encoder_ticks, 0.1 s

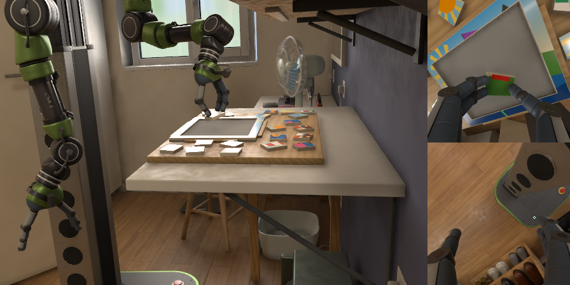R joints -8 -30 41 -25 -49 -19, -105 -267 676, -8 11 -99, 67 74 3, 126, tips 0 -75 146, 12 74 147, -12 74 147. L joints -36 -6 98 31 -95 85, 334 -5 951, 11 11 -99, -67 -73 -16, 33, tips 0 25 145, 12 -25 147, -12 -25 147. Torso joints 845. Base. Camera 422 -1253 1166, -7 97 -25, 100 6 -5
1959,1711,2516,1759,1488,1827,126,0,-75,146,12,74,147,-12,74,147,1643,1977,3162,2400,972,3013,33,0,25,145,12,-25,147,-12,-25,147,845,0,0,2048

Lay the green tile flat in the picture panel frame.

1959,1711,2516,1759,1488,1827,126,0,-75,146,12,74,147,-12,74,147,1608,1960,3134,2468,1202,3253,18,0,12,141,12,-13,143,-12,-14,144,845,0,0,2048
